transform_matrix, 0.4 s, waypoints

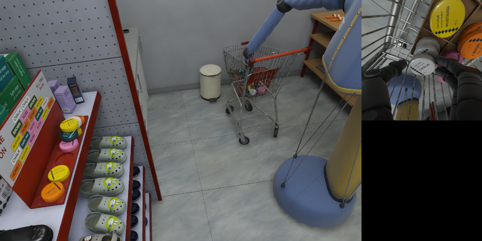R 513 -655 506, -19 8 -98, -60 -80 5, 72, tips 0 -48 177, 15 47 178, -15 46 178. Base. Camera 564 1280 1764, 24 -73 -64, -96 -25 -8
matrix: 0.774 -0.604 -0.190 0.513 -0.601 -0.795 0.079 -0.655 -0.199 0.053 -0.979 0.506; gripper: 0.072; thumb: 0.000 -0.048 0.177; index: 0.015 0.047 0.178; middle: -0.015 0.046 0.178
base: 0.000 0.000 0.000

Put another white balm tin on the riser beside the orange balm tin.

matrix: 0.774 -0.604 -0.190 0.513 -0.601 -0.795 0.079 -0.657 -0.199 0.053 -0.979 0.506; gripper: 0.071; thumb: 0.000 -0.046 0.177; index: 0.015 0.044 0.178; middle: -0.015 0.044 0.177
